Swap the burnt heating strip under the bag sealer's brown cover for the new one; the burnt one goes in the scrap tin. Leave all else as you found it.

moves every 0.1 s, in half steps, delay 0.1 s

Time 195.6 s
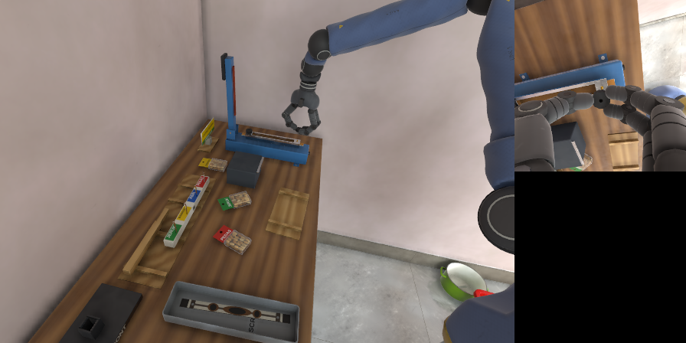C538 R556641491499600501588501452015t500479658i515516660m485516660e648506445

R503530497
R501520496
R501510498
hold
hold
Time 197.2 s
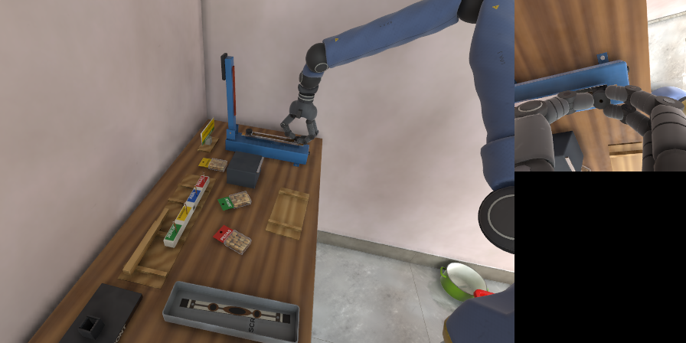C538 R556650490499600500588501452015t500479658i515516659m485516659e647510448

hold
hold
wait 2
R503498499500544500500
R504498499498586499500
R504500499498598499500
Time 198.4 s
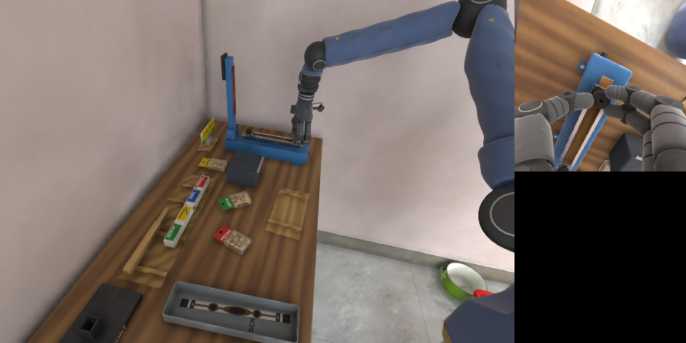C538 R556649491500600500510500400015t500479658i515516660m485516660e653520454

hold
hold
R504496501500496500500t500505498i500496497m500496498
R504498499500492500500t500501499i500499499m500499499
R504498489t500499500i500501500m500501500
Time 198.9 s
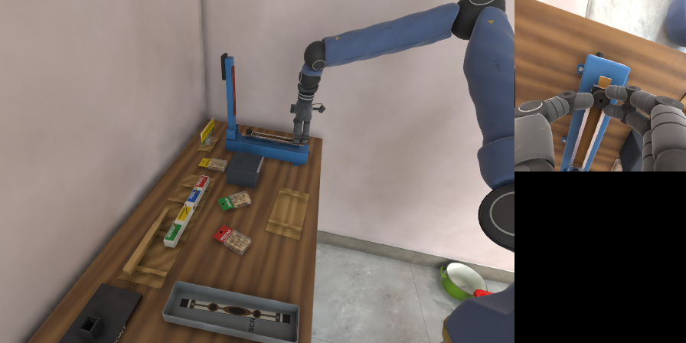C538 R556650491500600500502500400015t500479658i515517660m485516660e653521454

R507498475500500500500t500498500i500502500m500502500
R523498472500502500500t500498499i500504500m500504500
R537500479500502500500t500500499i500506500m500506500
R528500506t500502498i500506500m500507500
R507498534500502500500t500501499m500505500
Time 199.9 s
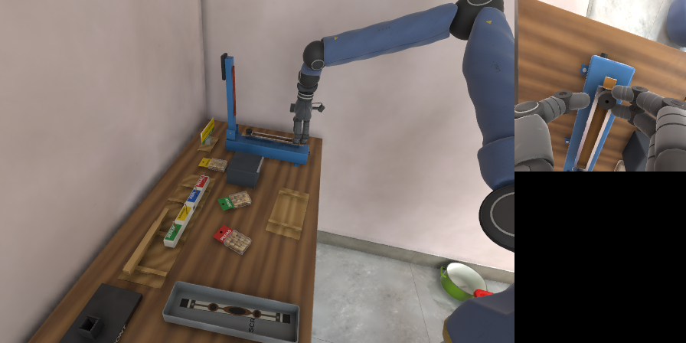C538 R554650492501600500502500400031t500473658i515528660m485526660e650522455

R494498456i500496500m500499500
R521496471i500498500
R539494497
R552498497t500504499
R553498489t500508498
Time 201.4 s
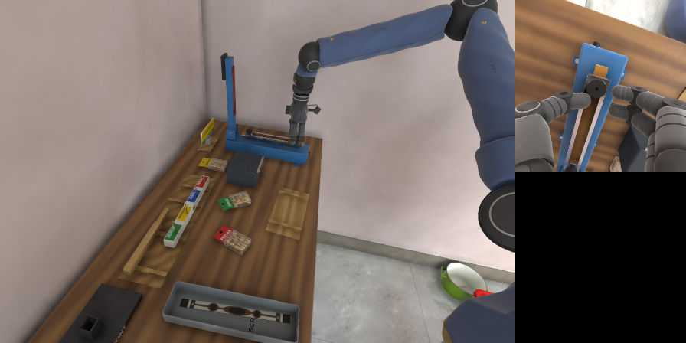C538 R552650487500600500502500400030t500472659i515525660m485524660e651522455

R554498498
R555498489t500507498
R533496509t500509498
R506498536t500508498
R479500535t500502499
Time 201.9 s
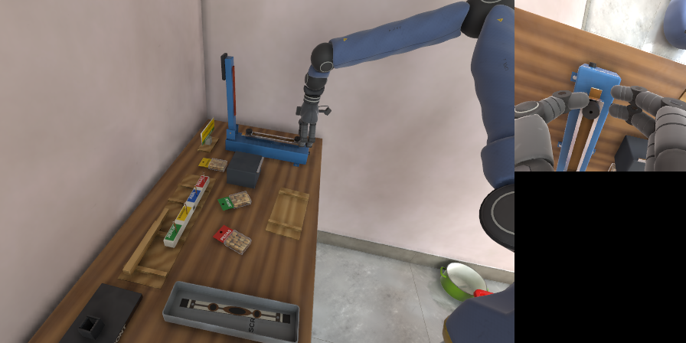C538 R561649488500600500502500400028t500474659i515524660m485524660e658519453

R462500516t500499500
R455498501t500497501
R459498490m500495499
R473496469
R494498456m500499500
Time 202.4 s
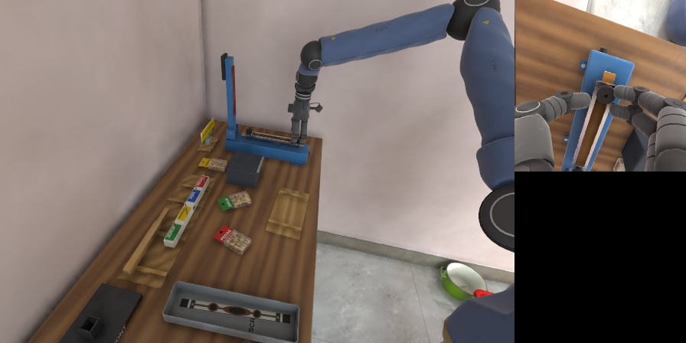C538 R552650491501600500502500400029t500474659i515527661m485524660e649522455

R521496471m500501500
R539494497m500501500
R552498497t500504498
R553498489t500508497
R533496509t500509497
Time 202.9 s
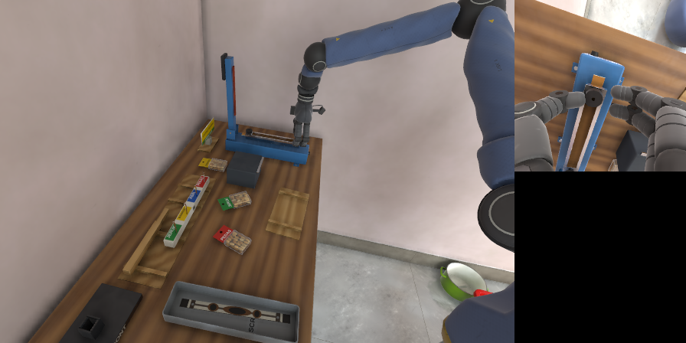C538 R559650487501600500502500400034t500468660i515524660m485525660e657519453

R508496537t500508497
R481500536t500502499
R462500516t500499501
R455498501t500498501m500496499
R458498494t500498501m500494499
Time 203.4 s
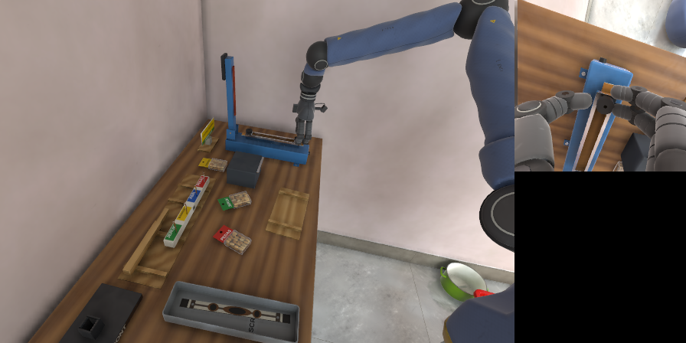C538 R556650493501600500502500400029t500476658i515525660m485528661e651521455

R472496494m500497499
Rm500499500
Ri500494498
Rm500501500
Ri500493498
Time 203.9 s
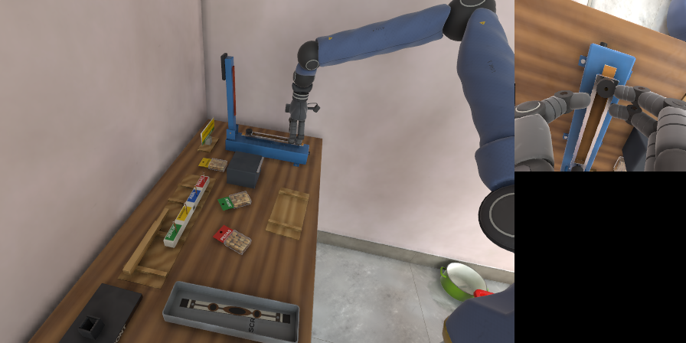C538 R551650492501600500502500400029t500474659i515528661m485524660e648522455

R502496494
R502496475i500492497
R506496458
R523496472i500499499
R539496497i500503501
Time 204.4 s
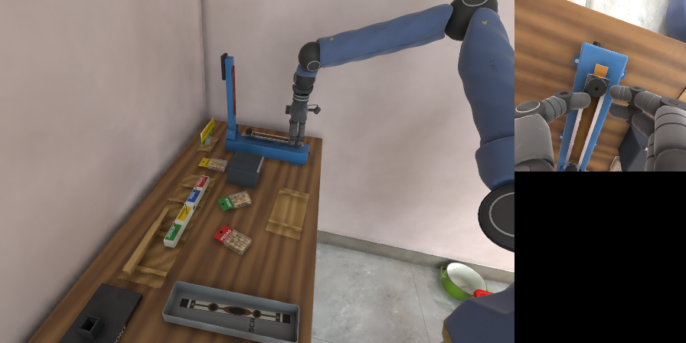C538 R552650487500600500502500400028t500472660i515521658m485525660e651521455

R554500496
R553498489t500507497
R533498509t500509497
R506498536t500508497
R479500535t500502500
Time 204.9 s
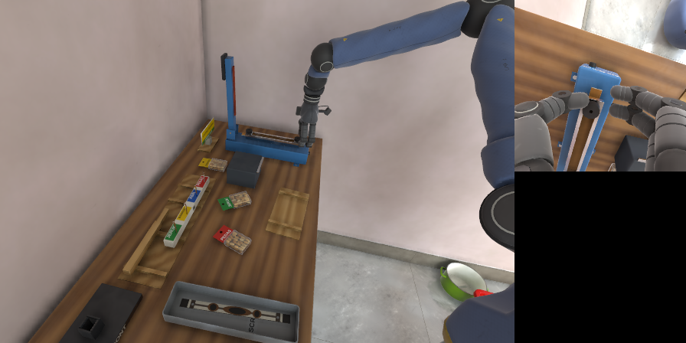C538 R561650489500600500502500400027t500475658i515524659m485525660e657520453

R462500516t500499501
R457498502t500497501
R459496490i500501501m500495499
R473496469
R493498455i500496499m500499500
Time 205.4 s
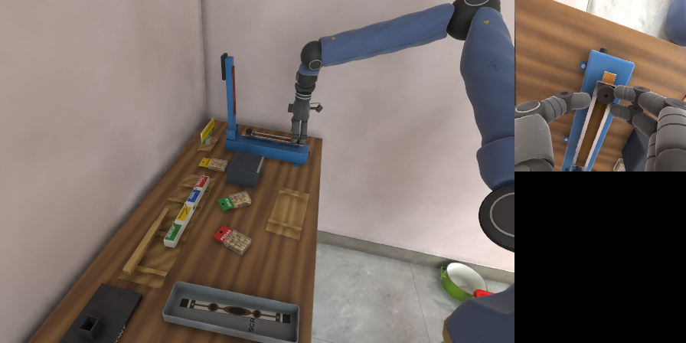C538 R552650491501600500502500400029t500474658i515527661m485525660e649522455

R521496471
R541494498
R554498498t500504499
R553498489t500507498
R531498509t500509498
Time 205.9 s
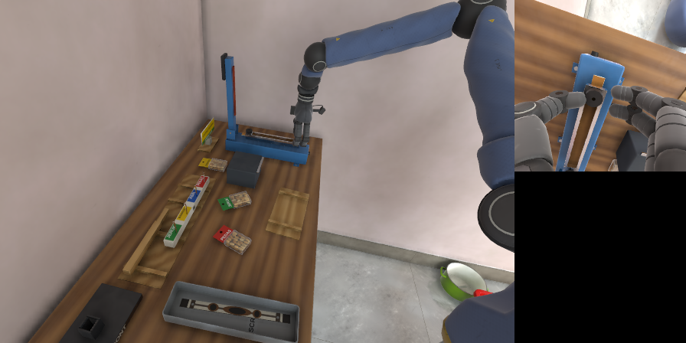C538 R559650487500600500502500400033t500468660i515525660m485524660e657519453

R506498536t500508497
R481500536t500502499
R464500517t500499500
R455498501t500497501
R459498490t500498501m500495499e464524517
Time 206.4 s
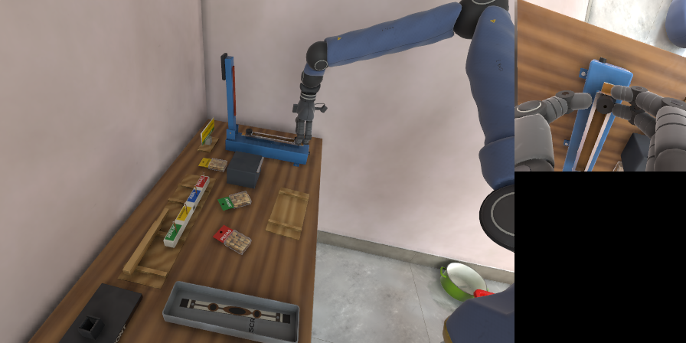C538 R556650493500600500502500400029t500475658i515525660m485528661e651521455

R473496469
R494498456i500496499m500499500
R521496471
R539494497
R552498497t500504498
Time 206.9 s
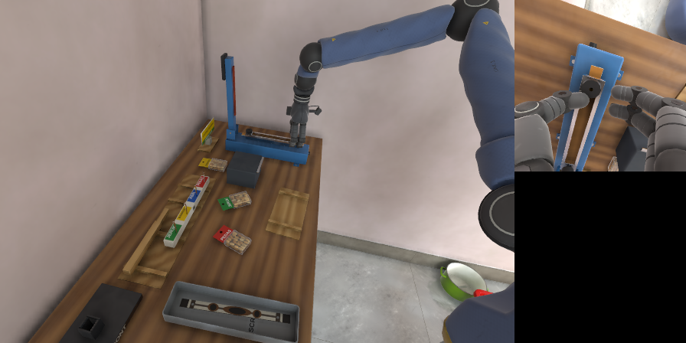C538 R553650487500600501502501400033t500469661i515524660m485524660e653521455

R553498489t500508497
R533496509t500509497
R506498536t500508497
R481500536t500502499
R462500516t500499501
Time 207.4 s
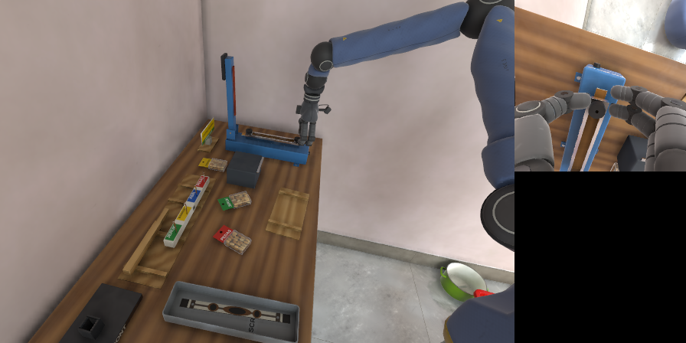C538 R560650492500600500502500400026t500476657i515524660m485526661e655521454

R455498501t500497501m500496499
R459498490t500498501m500495498
R470498470i500497500
R490498456i500496499
R520496473
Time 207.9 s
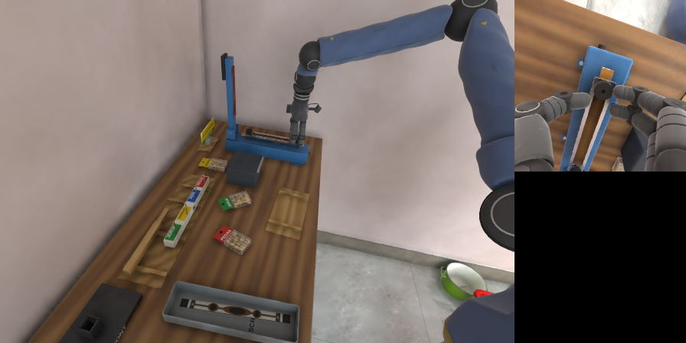C538 R551650489501600500502500400028t500474659i515525660m485524660e650523456

R542494496
R553498495
R555498489t500506498
R537498509t500510497
R509496535t500509497
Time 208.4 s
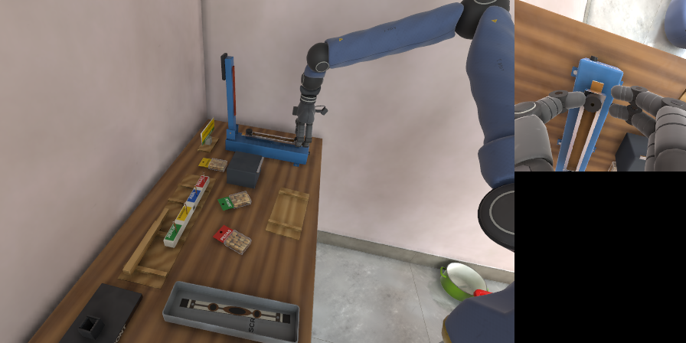C538 R561650487501600500502500400030t500471659i515524660m485524660e658520453

R481498536t500502499
R462502516t500499500
R453500502t500498501
R457498496t500498501m500494499
R468494493
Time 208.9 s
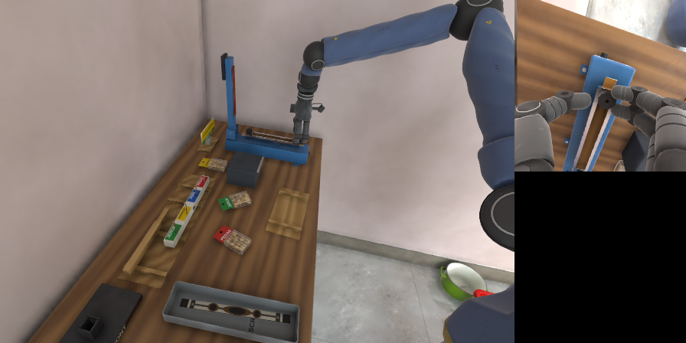C538 R555650493501600500502500400029t500475658i515528661m485525660e650522455

R482496496m500499500
Ri500493498m500501500
Rm500501500
R501494496i500493498
R502494475
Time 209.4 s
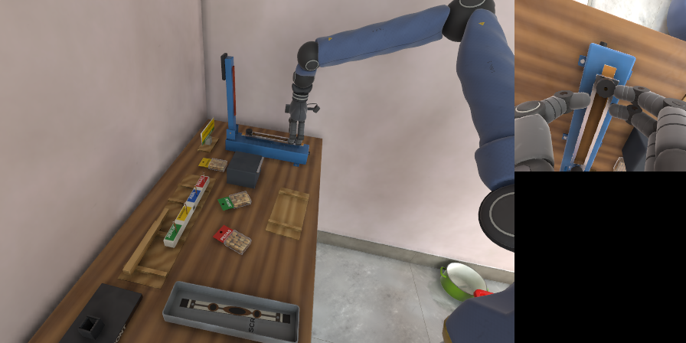C538 R551650492501600500502500400029t500474659i515527661m485525660e649523456

R504496457i500493498
R521496471i500499499
R539496497i500502501
R552498497i500503501
R556498490t500507498
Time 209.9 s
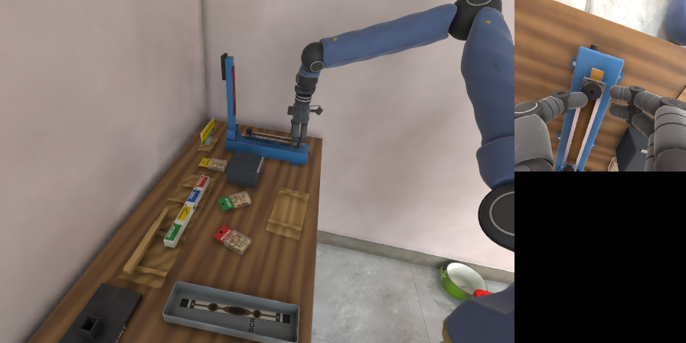C538 R555650488500600500503500400033t500468661i515523660m485525660e654521454

R544500509t500510496
R512496532t500510496i500501500
R480498527t500503499
R465502504t500499501
R472500494t500497501
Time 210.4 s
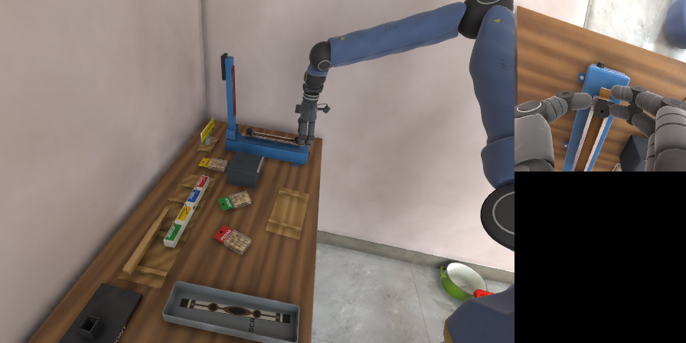C538 R560650492500600500502500400026t500477657i515524660m485527661e656521454

hold
hold
R503494497
hold
hold
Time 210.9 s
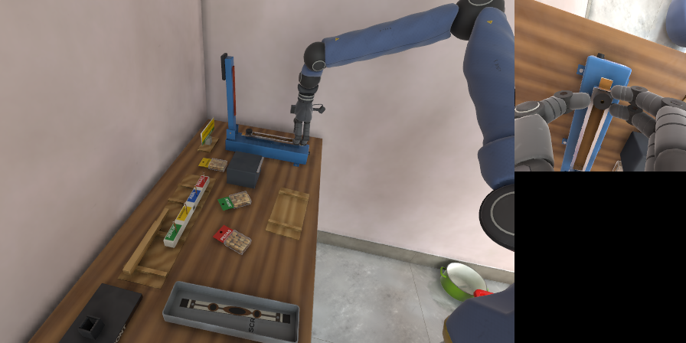C538 R556650491500600500502500400028t500474658i515524660m485525660e653521455

Rt500505500i500495500m500495500
hold
Ri500495500m500495500
Rt500503500i500495500m500498500
Rt500500499i500498499m500498499
Rt500506496i500494496m500493496
Rt500512493i500489494m500488494
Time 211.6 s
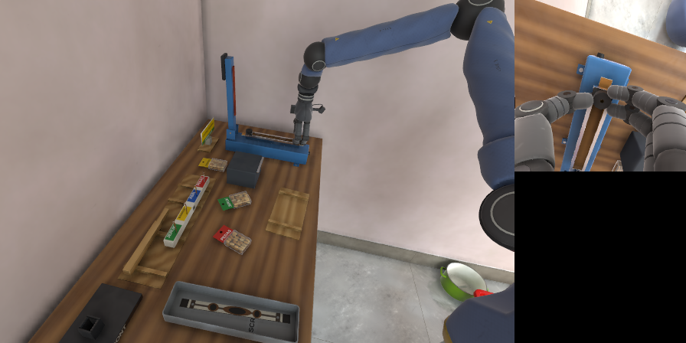C538 R556650491500600500502500400019t500478658i515519660m485521660e653521455

Rt500509495i500492496m500491496
R503494499500514500500t500509496i500491497m500490497
R503494499500540500500t500509496m500490496
R503494499500556500500t500510495i500491496
R504496499500562500500t500512494i500490495m500488494
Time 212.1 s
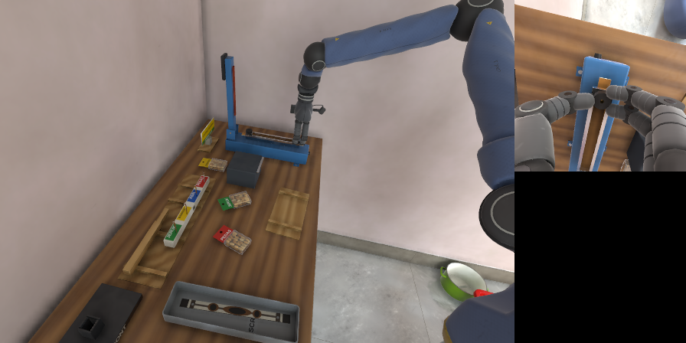C538 R556650491501600500482500402015t500481657i515517660m485519660e654524456

R503496499500562500500m500488494
R503496497500562500500t500512494i500489494m500486493
R503496499499554502500m500485493
R503496499497538501500
R503496499500496500500
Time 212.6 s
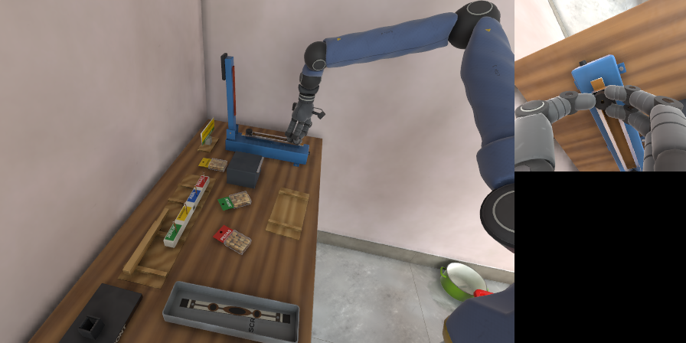C538 R557650491500600501437501423013t500482657i515515660m485519660e657528458

hold
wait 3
Rt500510495i500491495m500488494
Rt500504498i500496498m500495498
R503494499t500499500i500501500m500500501
R503492499t500498500i500502500m500502500
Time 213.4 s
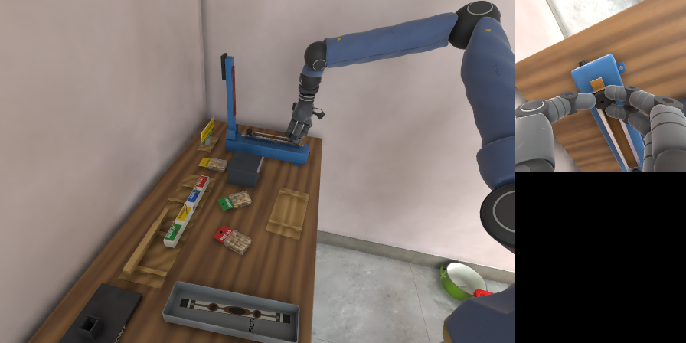C538 R557650491500600501438501421014t500481657i515516660m485520661e657528458

R503488499t500497500i500503500m500502500
R501482498t500496500i500504499m500503499
R501468498t500490501i500513499m500509499
R504454495504496501500t500485504i500522504m500518505
R507450487518478509500t500483510i500519508m500516508
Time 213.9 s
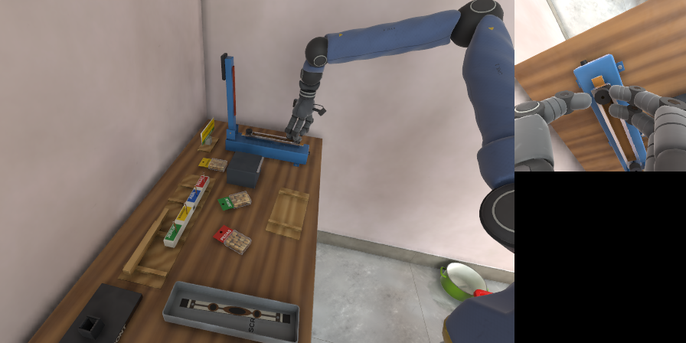C538 R557645491500600501438501421030t500473658i515525660m485527660e657526457

R511444481535458514500t500489508i500511507m500510507
R518426472546448514500t500494505i500503505
R520412467551446512500i500500502
R517416470553448506500
R514428473554450502500
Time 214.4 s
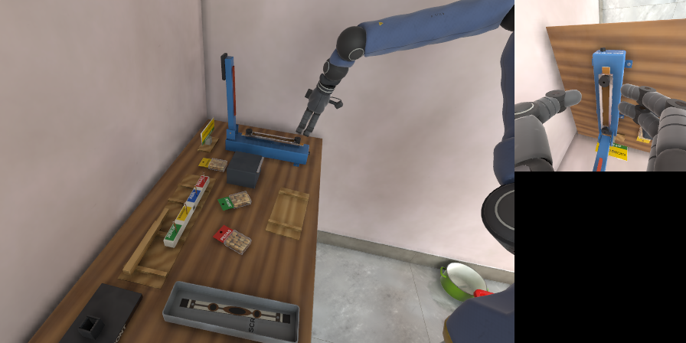C538 R560624485480590539479535409059t500459667i515540669m485540669e679510441

R512446479556454498500
R510460482559458495500t500499501e543496479
R507474486558462493500t500499501e539542516
R506484489554468491500e538586549
R502492494536480494500e522574546
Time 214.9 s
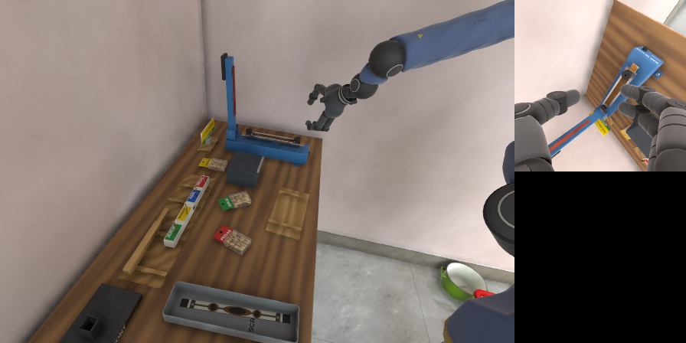C538 R562614481462562569515578439060t500458668i515540669m485540669e692514440

R501498496516494497500e504536525
hold
R498496495
hold
hold
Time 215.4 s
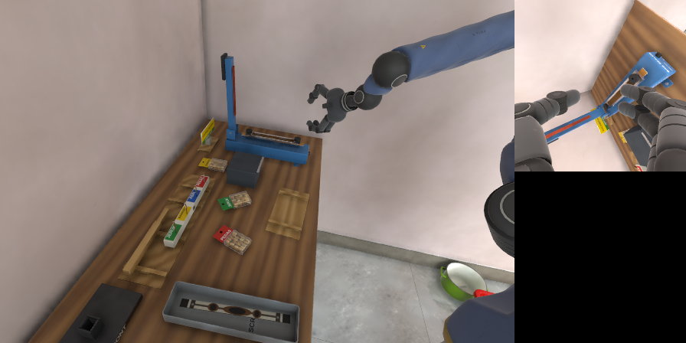C538 R562613481461557572517581445060t500458668i515540669m485540669e693517442

hold
hold
hold
hold
hold
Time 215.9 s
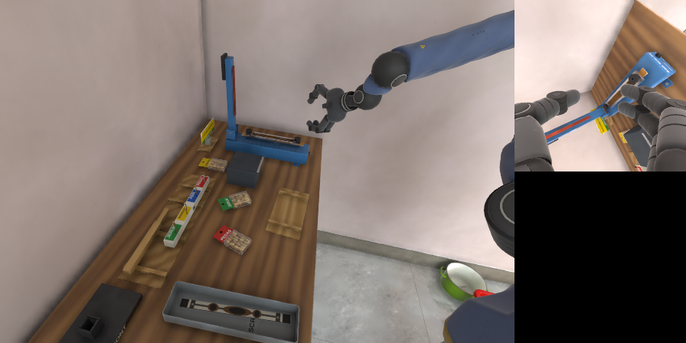C538 R562613481461557572517581444060t500458668i515540669m485540669e692517442

hold
hold
hold
hold
hold
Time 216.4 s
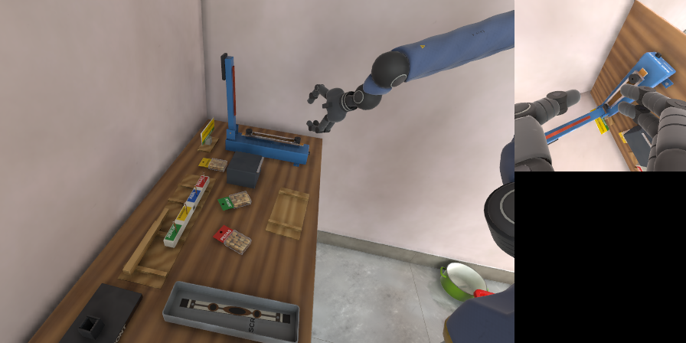C538 R562613481461557572517581444060t500458668i515540669m485540669e692517442

done
